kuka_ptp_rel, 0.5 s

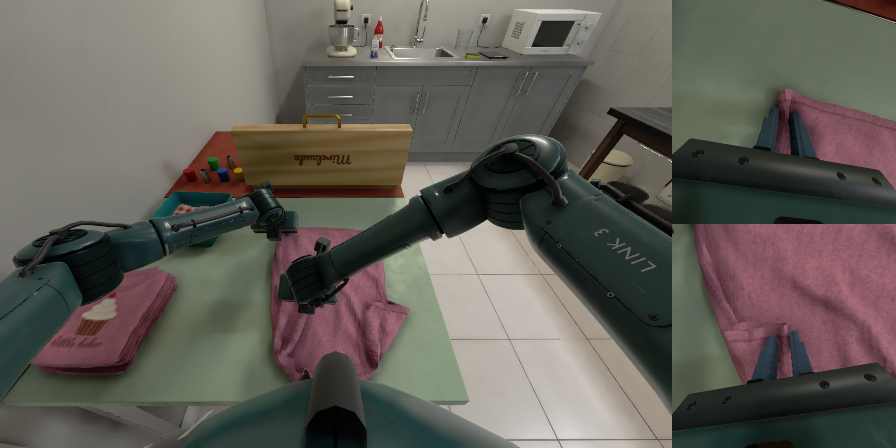R joints 90 -1 -125 95 -124 56 -63, 435 64 823, 42 11 -90, 0 -99 -13, 17. L joints 67 24 -88 65 48 -55 54, 647 155 818, 50 1 -86, 1 -100 -1, 16. Torso joints 416. Base. Head 0 43. Camera 112 0 1349, 73 0 -68, 0 -100 0

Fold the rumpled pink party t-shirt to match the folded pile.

R: PTP_REL {A1 0.28, A2 0.40, A3 0.03, A4 0.68, A5 -0.19, A6 0.13, A7 0.24}
R: GRIP(7.2)
L: PTP_REL {A1 0.10, A2 -0.34, A3 0.10, A4 -0.05, A5 0.12, A6 -0.42, A7 0.09}
L: GRIP(8.5)
